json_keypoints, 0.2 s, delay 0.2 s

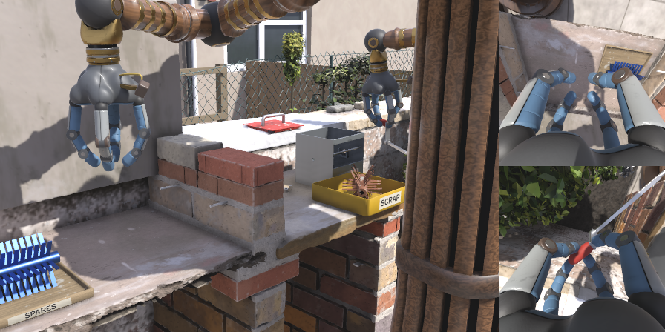R 682 -479 157, -4 -16 -99, 36 92 -16, 16, tips 0 -20 178, 39 0 178, 0 16 179, -37 0 178. L 306 594 244, 3 -1 -100, -90 43 -4, 40, tips 0 30 179, 30 0 179, 0 -30 179, -30 0 179. Base. Camera -693 857 488, 84 -48 -25, -50 -87 -1
{"right": {"points": [686.7, -460.1, 275.6, 675.8, -495.9, 160.2, 688.8, -462.4, 154.3], "thumb": [0.0, -20.2, 178.1], "index": [39.3, -0.5, 178.0], "middle": [0.1, 15.8, 178.8], "ring": [-37.1, -0.2, 177.9]}, "left": {"points": [301.9, 595.3, 364.4, 278.7, 607.1, 243.4, 333.3, 581.2, 245.5], "thumb": [0.0, 29.9, 178.7], "index": [29.7, 0.4, 179.1], "middle": [0.3, -30.1, 179.0], "ring": [-30.1, 0.4, 179.1]}, "base": [0.0, 0.0, 0.000]}

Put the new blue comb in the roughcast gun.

{"right": {"points": [686.7, -459.7, 276.5, 678.2, -488.8, 159.8, 685.9, -468.8, 156.3], "thumb": [1.0, -5.2, 169.2], "index": [14.3, 1.0, 167.0], "middle": [0.9, -12.1, 159.8], "ring": [-14.0, 0.3, 167.8]}, "left": {"points": [276.4, 691.5, 364.0, 262.3, 708.6, 242.2, 315.0, 679.5, 247.0], "thumb": [0.0, 30.4, 179.0], "index": [29.6, 0.4, 179.2], "middle": [0.3, -30.4, 178.3], "ring": [-30.6, 0.4, 178.5]}}
